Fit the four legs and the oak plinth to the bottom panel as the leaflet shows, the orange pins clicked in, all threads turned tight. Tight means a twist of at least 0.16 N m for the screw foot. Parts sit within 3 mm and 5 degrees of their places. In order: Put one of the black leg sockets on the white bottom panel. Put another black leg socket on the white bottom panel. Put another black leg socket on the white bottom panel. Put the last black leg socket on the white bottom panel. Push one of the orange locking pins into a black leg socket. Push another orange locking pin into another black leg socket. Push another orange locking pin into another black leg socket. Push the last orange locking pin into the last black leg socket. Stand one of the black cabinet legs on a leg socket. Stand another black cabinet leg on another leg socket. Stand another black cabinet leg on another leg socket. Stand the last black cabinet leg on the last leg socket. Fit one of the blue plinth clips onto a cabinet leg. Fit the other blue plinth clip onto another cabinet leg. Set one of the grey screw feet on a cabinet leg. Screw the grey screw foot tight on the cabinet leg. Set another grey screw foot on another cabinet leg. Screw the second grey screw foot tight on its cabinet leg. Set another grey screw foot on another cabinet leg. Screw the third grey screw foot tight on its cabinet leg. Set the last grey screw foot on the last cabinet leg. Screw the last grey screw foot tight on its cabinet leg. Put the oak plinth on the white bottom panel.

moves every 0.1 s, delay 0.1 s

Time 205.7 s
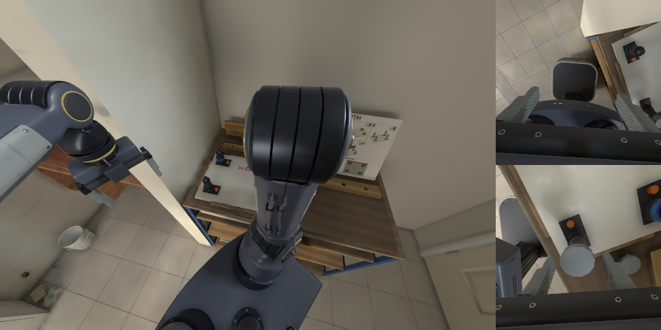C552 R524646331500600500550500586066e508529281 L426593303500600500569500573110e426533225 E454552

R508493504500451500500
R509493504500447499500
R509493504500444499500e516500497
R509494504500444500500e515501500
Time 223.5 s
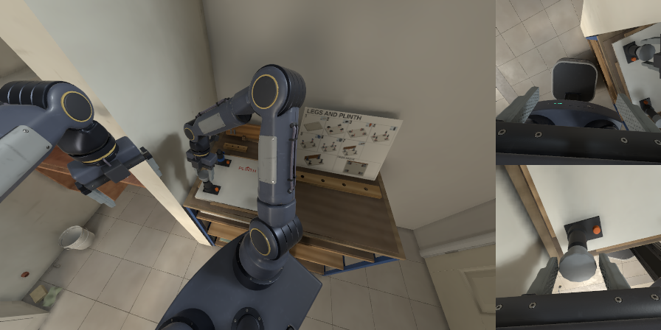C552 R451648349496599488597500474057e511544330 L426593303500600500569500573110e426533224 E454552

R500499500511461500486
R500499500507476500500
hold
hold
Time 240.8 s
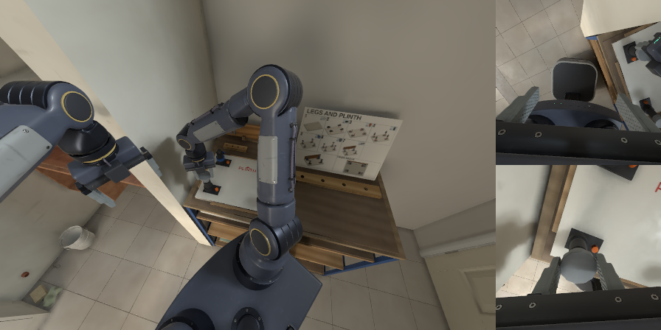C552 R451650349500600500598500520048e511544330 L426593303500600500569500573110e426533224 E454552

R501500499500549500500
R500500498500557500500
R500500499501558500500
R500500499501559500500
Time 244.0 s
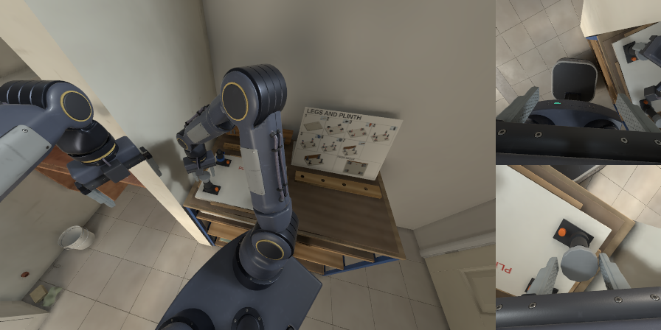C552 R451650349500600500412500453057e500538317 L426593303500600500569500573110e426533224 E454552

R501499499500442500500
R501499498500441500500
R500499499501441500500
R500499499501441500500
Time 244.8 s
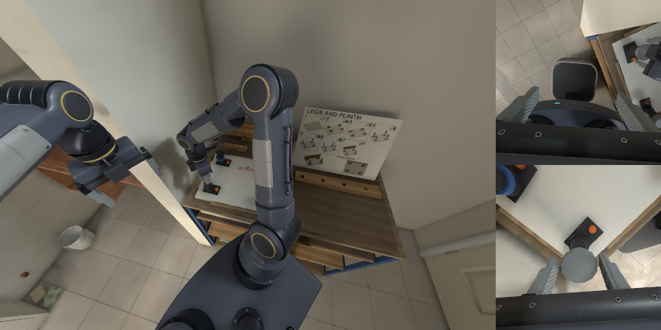C552 R451650349500600500564500423057e507542325 L426593303500600500569500573110e426533224 E454552

R500499499501446500486
R500499499501466500500
hold
hold
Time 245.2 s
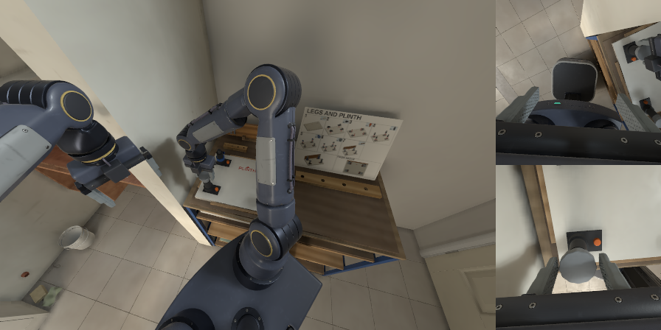C552 R451650349500600500597500476055e510543329 L426593303500600500569500573110e426533224 E454552

R500499499500500500500
hold
R500499499500504500500
R500500498500525500493
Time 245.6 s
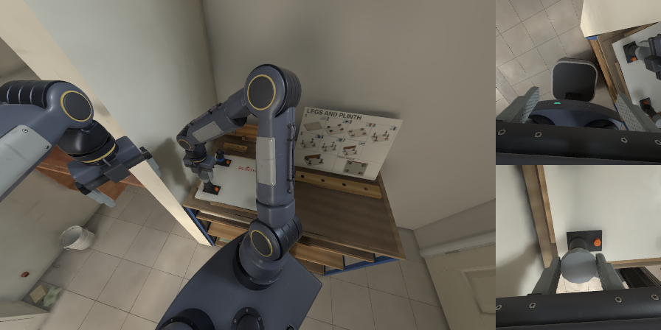C552 R451650349500600500597500475048e510543329 L426593303500600500569500573110e426533224 E454552

R500500498500547500504
R500500499500557500500
R500500499500558501500
R500500499500558501500
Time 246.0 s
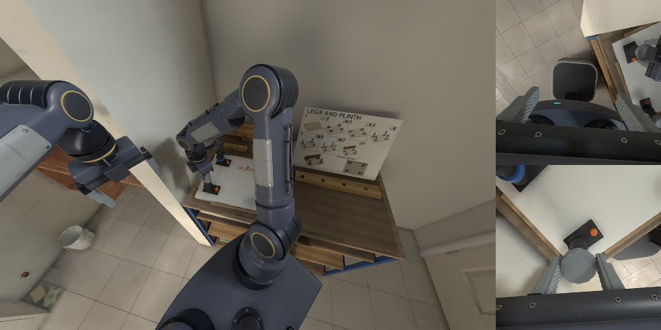C552 R451650349501600500558499419048e508542326 L426593303500600500569500573110e426533225 E454552

R500500500501558500500
R500500500501560500500
R500500500501558500500
R500500500501559500500
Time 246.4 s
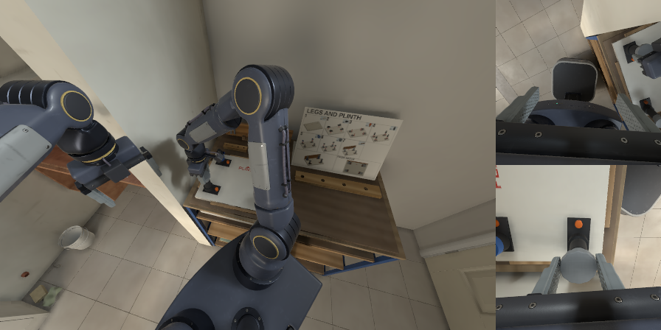C552 R451650349500600499474499403048e504540323 L426593303500600500569500573110e426533225 E454552

R501500501501559500500
R501500501501558500500
R501500500501558499500
R501501500501559499500
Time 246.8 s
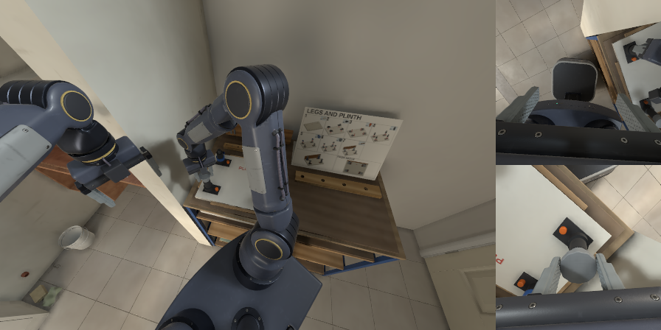C552 R451650349500600499409499458048e501539319 L426593303500600500569500573110e426533225 E454552

R502501500501560499500
R502501499500559500500e485497486
R502501499500560500500
R501501499500560499500
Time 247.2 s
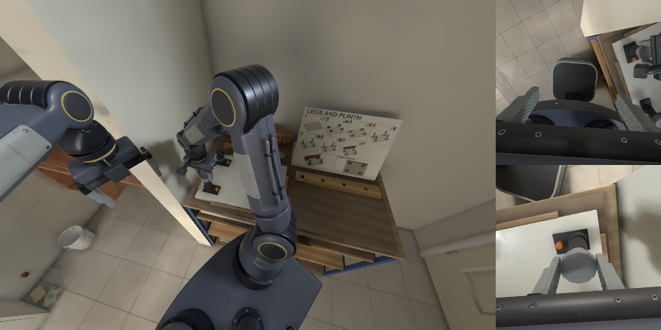C552 R451651349499600500411500546048e496538314 L426593303500600500569500573110e426533225 E454552

R501501499500554499510
R501500499500533500509
R501500499500512500500
hold
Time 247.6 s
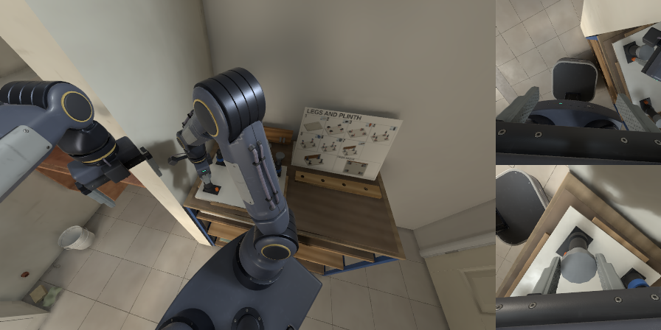C552 R451651349500600500455500589055e490537308 L426593303500600500569500573110e426533225 E454552

R501500499501496500500
R501499499501476500500
R501499499500455500500
R501499499500445500500
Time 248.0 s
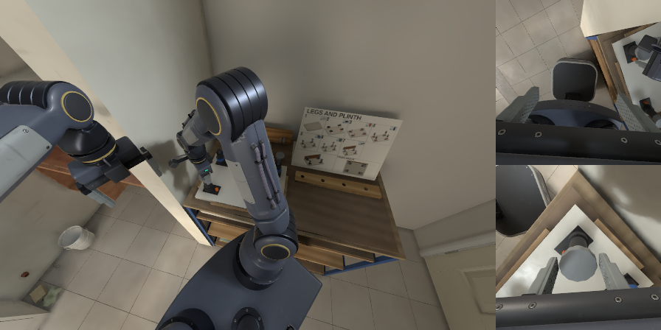C552 R452651349500600500435500576057e491537309 L426593303500600500569500573110e426533225 E454552

R500499499500444500500
R500499499500444500500
R500499500500444500500
R501499499500443500500
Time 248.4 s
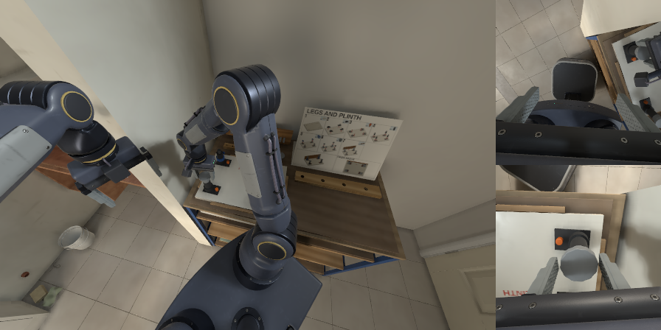C552 R451651349500600500400500501057e497538315 L426593303500600500569500573110e426533224 E454552

R501499499500443500500
R501499499500445500500
R500499499500444500500
R500499499500443500500
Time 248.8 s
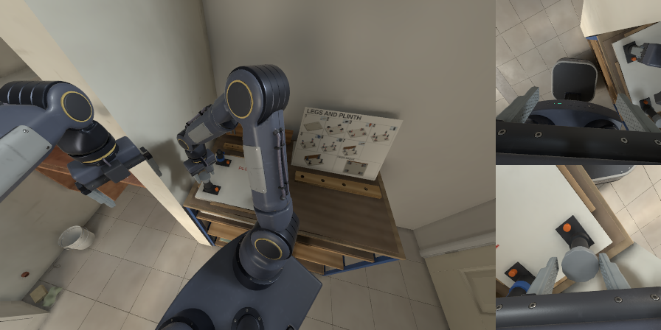C552 R452651349500600500433500425057e501539319 L426593303500600500569500573110e426533224 E454552

R500500499500443500500
R501500499501444500500
R500499499501444500500
R500499498500443500500
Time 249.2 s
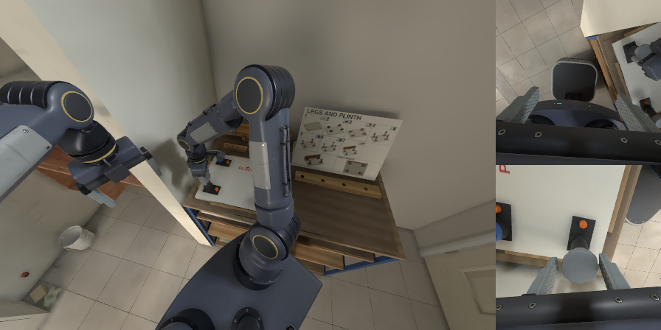C552 R452651349500600500513500401057e505541323 L426593303500600500569500573110e426533224 E454552

R500499499500445500500
R501499499500443500500
R501499499501447500500
R500500499501467500500
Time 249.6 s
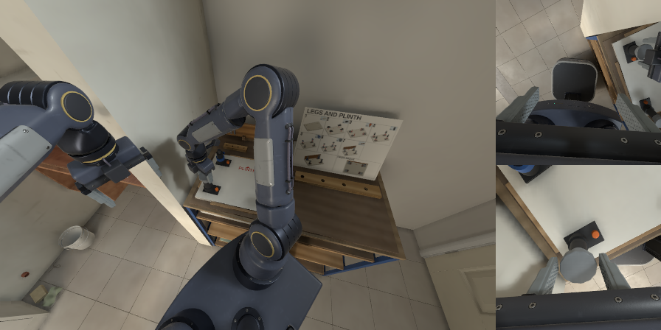C552 R452651349500600500583500444057e508542327 L426593303500600500569500573110e426533224 E454552

R500500499500488500500
hold
hold
R501499499500501500486
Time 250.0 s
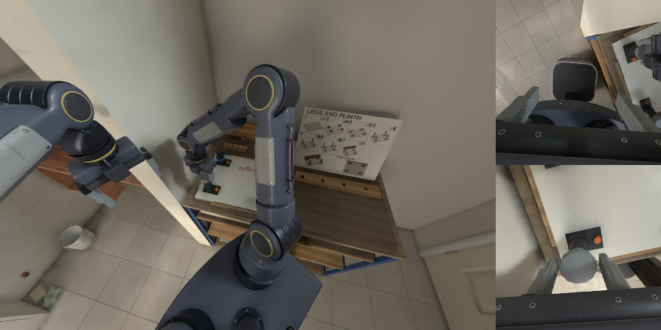C552 R451651349500600500592500461057e509543328 L426593303500600500569500573110e426533224 E454552

hold
hold
hold
hold
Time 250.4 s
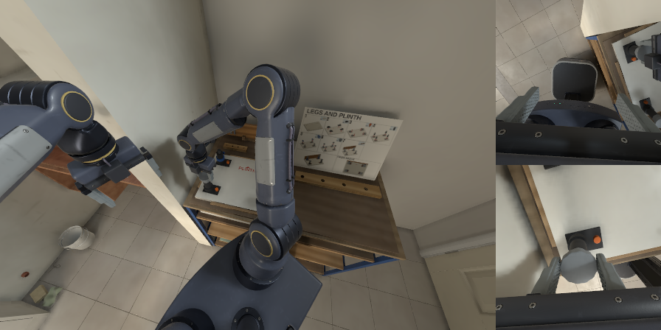C552 R452651349500600500592500461049e509543328 L426593303500600500569500573110e426533224 E454552

hold
R500499499500500500493
R500499499500500500504
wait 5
R500500498500522500500
R500500498500544500500
R500500499501552500500
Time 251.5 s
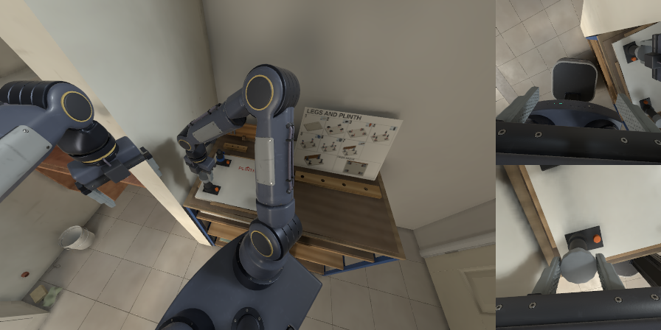C552 R451651349500600500586500449048e509543328 L426593303500600500569500573110e426533224 E454552

R500500499501551500500
R500500499500552500500
R500500500500552501500
R500500500501553500500
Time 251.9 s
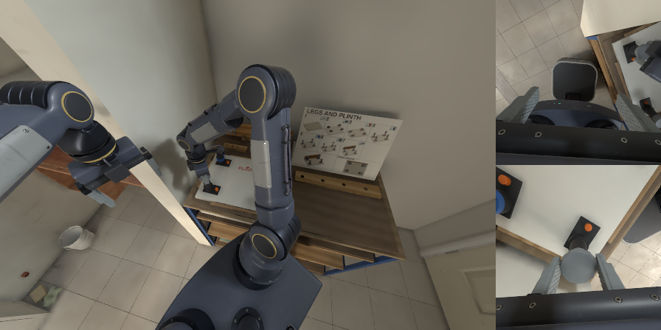C552 R452651349501600499525499403048e506541325 L426593303500600500569500573110e426533225 E454552

R500500500501553500500
R500500500501553500500
R500500500501553500500
R501500500501553500500
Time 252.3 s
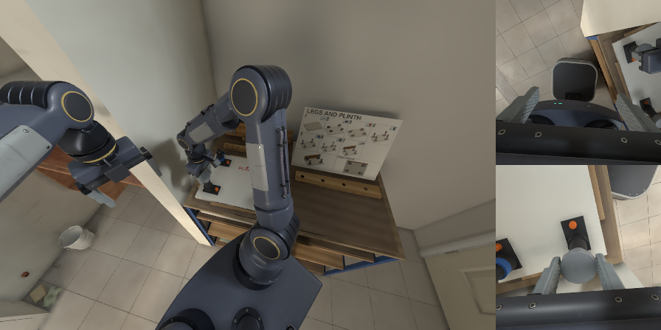C552 R451651349500600499449499414048e503540322 L426593303500600500569500573110e426533225 E454552

R501501500501552500500
R501501500501553499500
R501501500500552499500
R502501500500551500500
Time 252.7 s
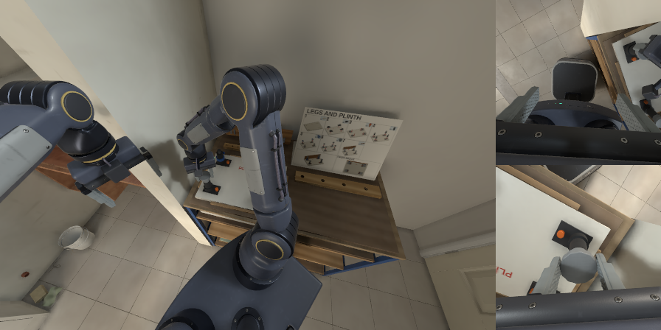C552 R451651349500600500403500477048e499539317 L426593303500600500569500573110e426533225 E454552

R502501500500553500500
R502501500500552499500
R502500500500550499500
R502500499500532499500
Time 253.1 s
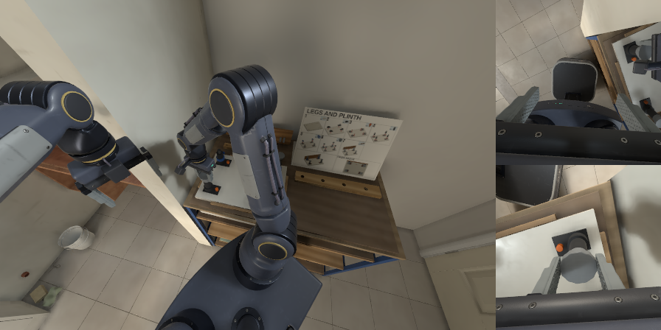C552 R451651349500600500419500559049e493538312 L426593303500600500569500573110e426533225 E454552

R501500499500513500500
R501500499
hold
hold
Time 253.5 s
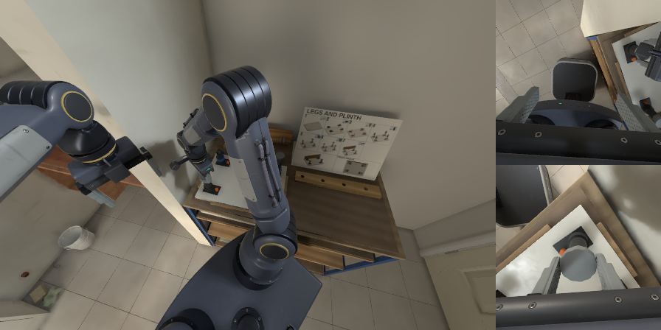C552 R451651349500600500431500573048e493538311 L426593303500600500569500573110e426533225 E454552

hold
R501500499500495500500
R501500499500489500500
R501500499500487500500
R501500499500487500518
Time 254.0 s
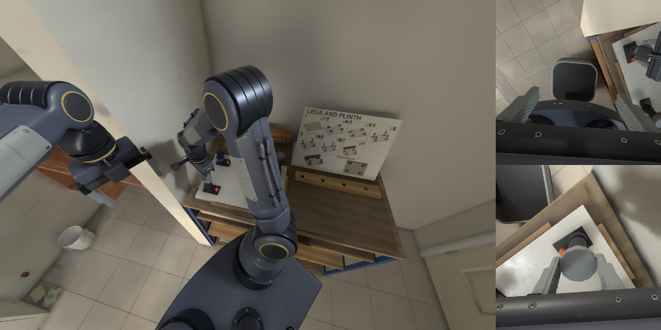C552 R451651349500600500426500567048e493538312 L426593303500600500569500573110e426533225 E454552

R500500499500492500500
R500500499
hold
hold
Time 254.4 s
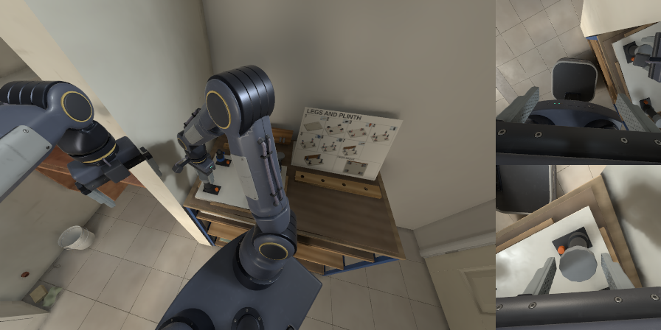C552 R451651349500600500418500558066e494538312 L426593303500600500569500573110e426533224 E454552

hold
R501489500
R504480503501497500500
R513482513501483500500
R523490524500467500500
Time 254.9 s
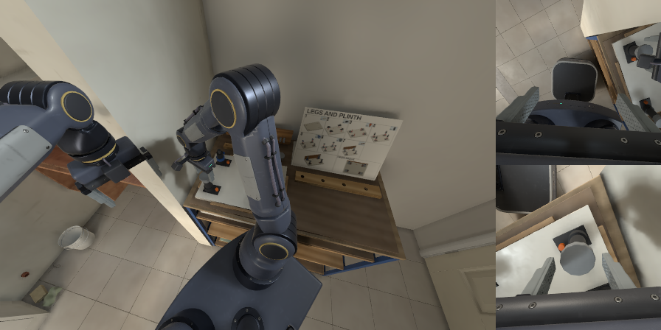C552 R452647350500600500417500556066e497537311 L426593303500600500569500573110e426533224 E454552

R531495535500455499500
R536496540500449499500
R538496542500445500500
R538497541500446500500
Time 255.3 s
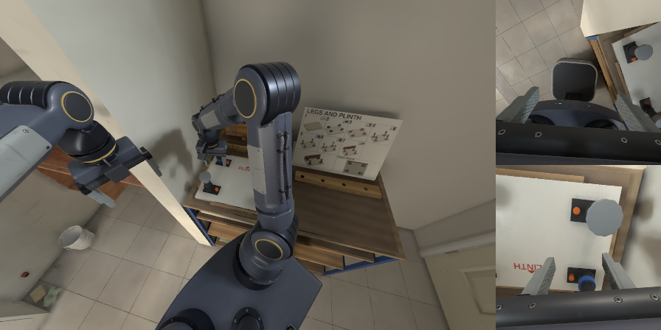C552 R467644367500600500401500486066e509538320 L426593303500600500569500573110e426533224 E454552

R538498540500448500500
R539500539501448500500
R540502537501446500500
R542504537501445499500
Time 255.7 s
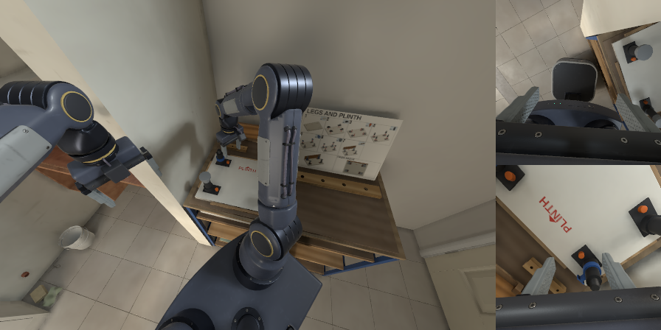C552 R481644382500600500432499426066e514541326 L426593303500600500569500573110e426533224 E454552

R543506536501445499500
R543508535501445500500
R544510534500445500500
R545511534500445500500
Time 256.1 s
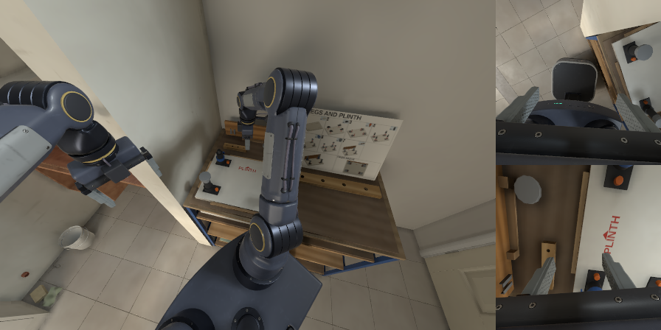C552 R499647399500600500508500400066e520547334 L426593303500600500569500573110e426533224 E454552

R544511533501446500500
R541510530501450500500
R533507524501459500500
R523505516501472500500
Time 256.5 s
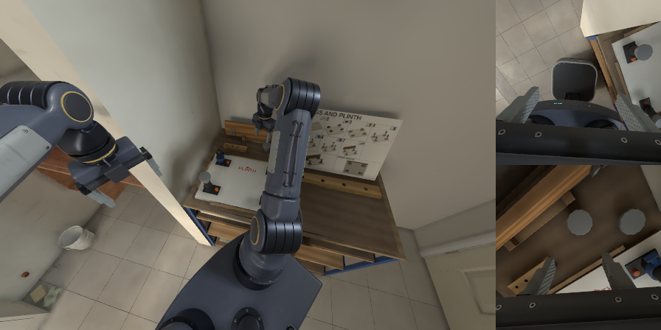C552 R519652413500600499577500436066e528558344 L426593303500600500569500573110e426533224 E454552

R512502508501485500500
R504500502501494500500
hold
hold
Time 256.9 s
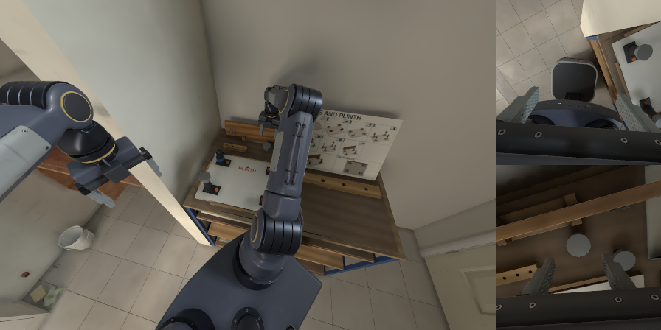C552 R525654418500600500592500460066e531562347 L426593303500600500569500573110e426533224 E454552

hold
hold
R500509498
R500520498
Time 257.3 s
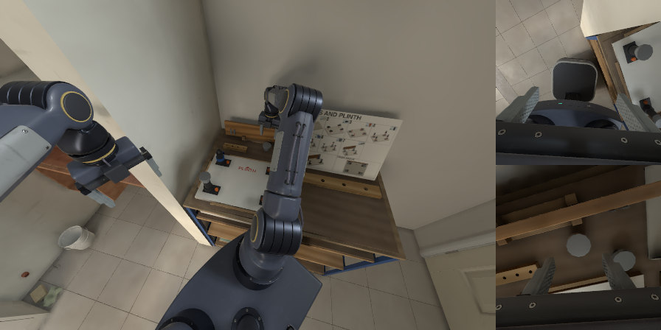C552 R525654418500600500592500460066e531562347 L426593303500600500569500573110e426533224 E454552

R500528498500501499500
R500531498
R499527498
R500521498
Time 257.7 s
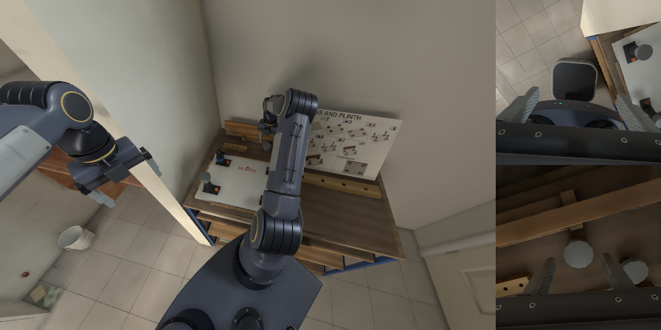C552 R525667418501600500591499459066e531566350 L426593303500600500569500573110e426533224 E454552

R500517498
R500515499
R500508499
hold
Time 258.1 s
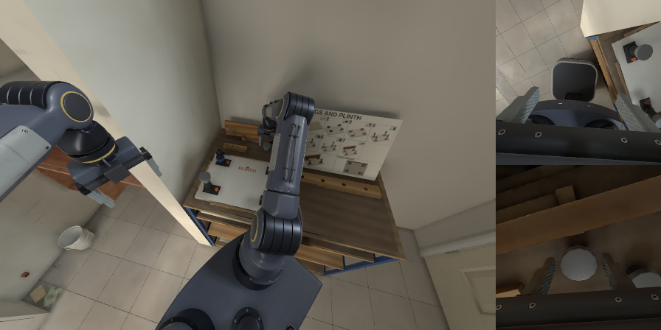C552 R525674418501600500591499459066e531571353 L426593303500600500569500573110e426533224 E454552

hold
R500499499500500500477
hold
hold
hold
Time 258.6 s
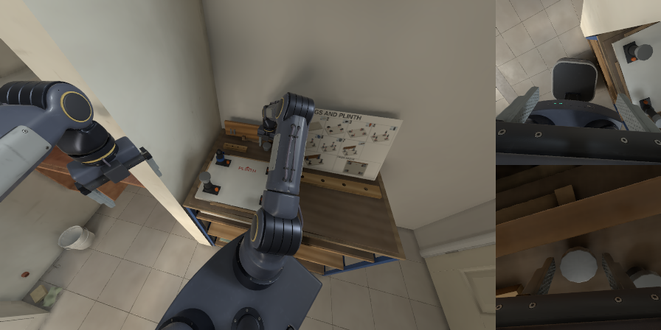C552 R525675418501600500591499459062e531571353 L426593303500600500569500573110e426533224 E454552

hold
hold
R500499498500500500493
R500499498500500500504
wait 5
R500488499
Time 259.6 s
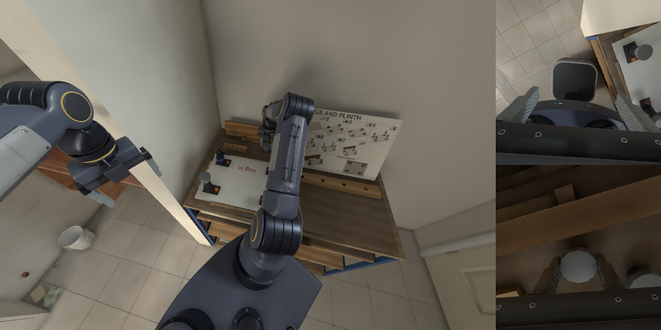C552 R525675418501600500591499459048e531571353 L426593303500600500569500573110e426533224 E454552

R498478498
R488473493501498500500e493482490
R475475486500496500500
R464477480500494500500
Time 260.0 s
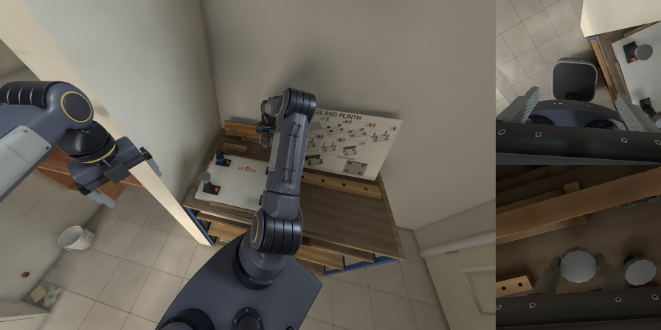C552 R521666416501600500592500461048e530566351 L426593303500600500569500573110e426533224 E454552

R457478476500493500500
R454477475500493500500
R452477474499492500500
R453478474499492500500
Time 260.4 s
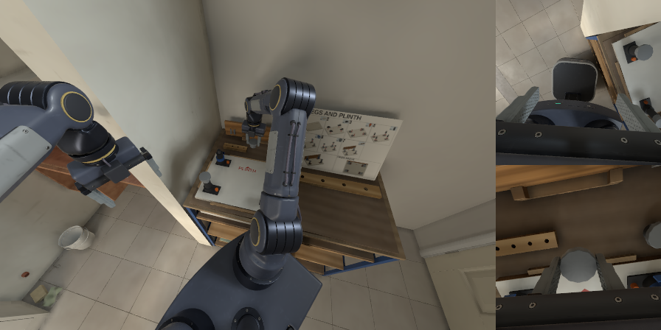C552 R502656406501600501596499471048e524557344 L426593303500600500569500573110e426533224 E454552

R453479475500492500500
R454480474500488500500
R453481473500484500500
R452483473500479501500
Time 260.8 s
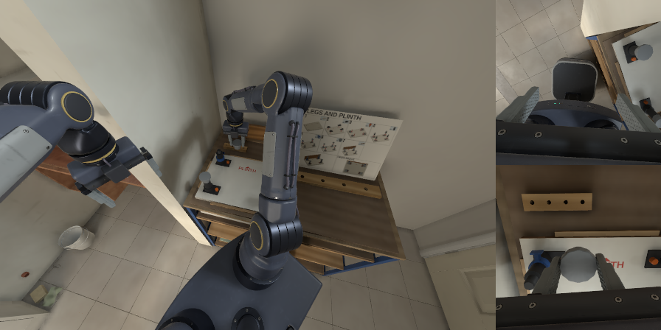C552 R481648395501600500599499487048e519551338 L426593303500600500569500573110e426533224 E454552

R455486475499476501500
R466490480500478500500
R477494485500484500500
R488497492500492500500
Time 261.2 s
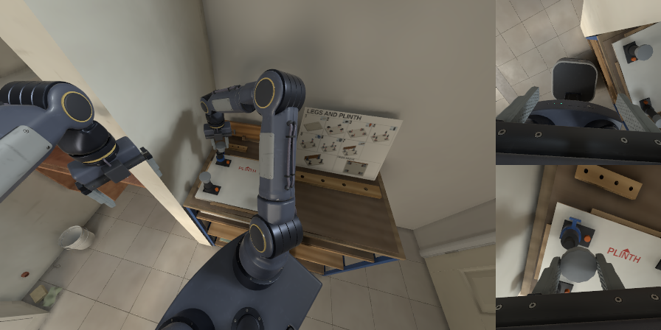C552 R464643386501600500598499520048e515549337 L426593303500600500569500573110e426533224 E454552

R496498497500497500500
hold
hold
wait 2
R499500506
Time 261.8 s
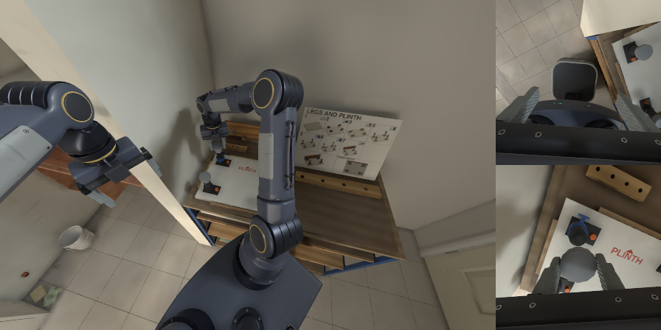C552 R462642385501600500597499524048e514549337 L426593303500600500569500573110e426533224 E454552

R498502512500500501500
R498505511
R499506506
R499507502
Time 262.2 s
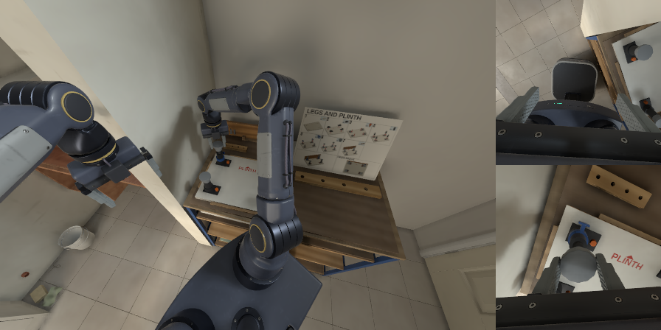C552 R462644389500600500597500524048e512551339 L426593303500600500569500573110e426533224 E454552

R500508500
R500508499
R500507498
R501504498
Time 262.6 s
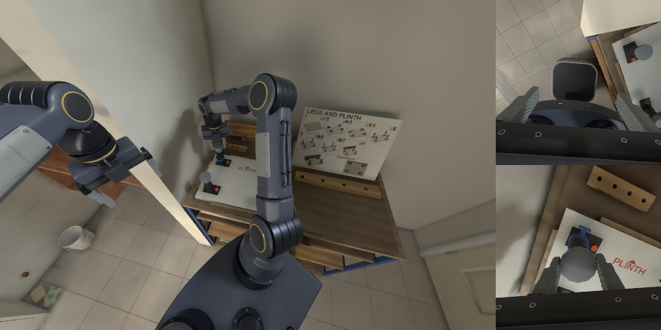C552 R461648390500600500597500524048e511553341 L426593303500600500569500573110e426533224 E454552

hold
hold
R500501499
R500501499500504500500
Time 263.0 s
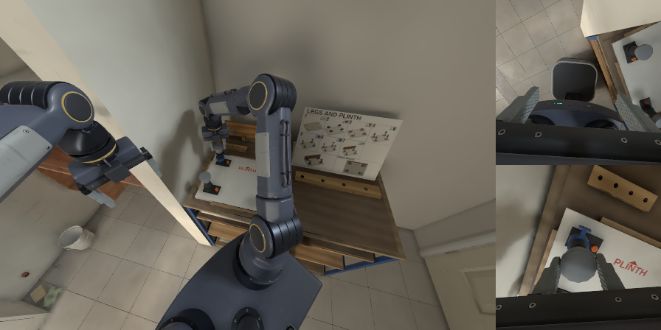C552 R461648390500600500597500524048e511553341 L426593303500600500569500573110e426533224 E454552

R500501499500523500500
R501501499500543500500
R500501499500552500500
R500501498500554500500
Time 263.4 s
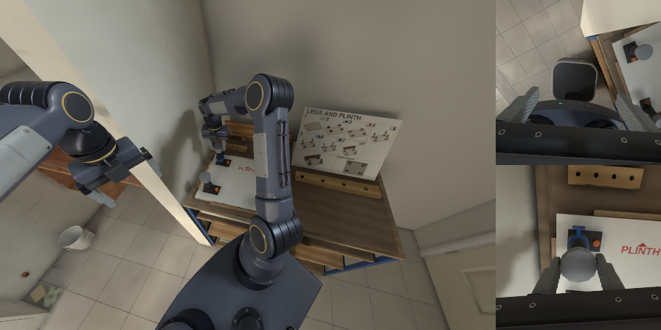C552 R461648390500600500598500482048e510553340 L426593303500600500569500573110e426533224 E454552

R500501498500554500500
R500501499500555500500
R500501499500554500500
R500501499500554500500
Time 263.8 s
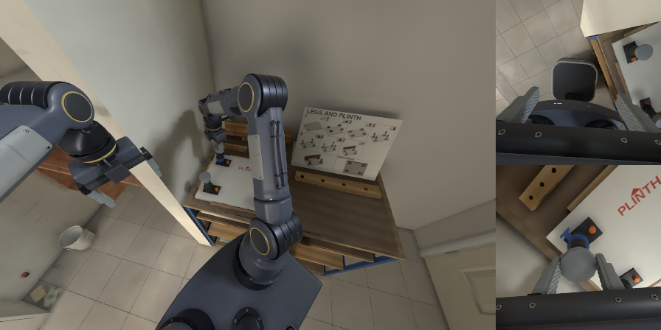C552 R461649390500600500555500416048e505551338 L426593303500600500569500573110e426533224 E454552

R500501499500555500500
R500501499500553500500e485498493
R500501499500554500500
R500501499500555500500
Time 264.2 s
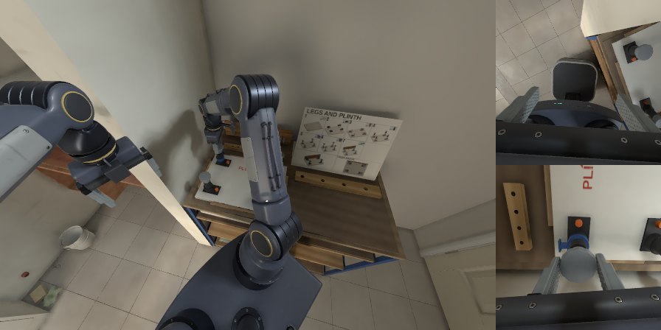C552 R461648390500600499477499403048e500550335 L426593303500600500569500573110e426533224 E454552

R500501499501554500500
R501501499501554500500
R501501499500554500500
R501501499500555500500
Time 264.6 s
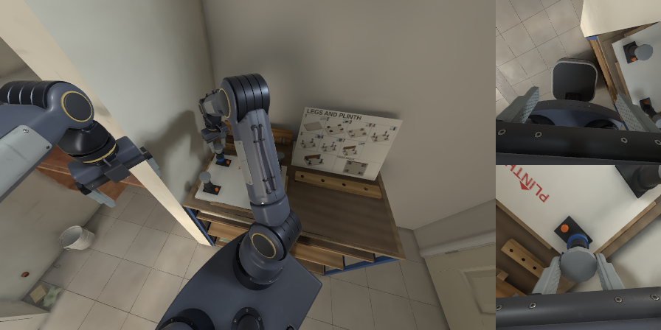C552 R461649390499600500413499450048e495549332 L426593303500600500569500573110e426533224 E454552

R501501499500554500500
R501501499500554500500
R501501499500555500500
R501501499500554499500
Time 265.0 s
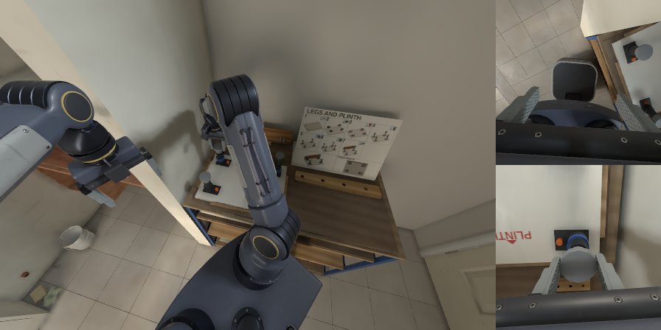C552 R461649390499600500404499528048e490548329 L426593303500600500569500573110e426533224 E454552

R501501499499555500500
R501501499499550500510
R501501499500532499509e485504495
R500501498500512499500
